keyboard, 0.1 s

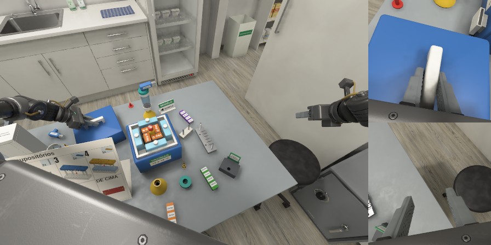R 458 467 399, -2 81 58, 100 0 3, 50. L -458 667 522, 54 78 32, 52 0 -86, 20. Base. Head 19 52. Camera 771, 0 79 61, 100 0 0

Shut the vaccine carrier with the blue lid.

L> x20
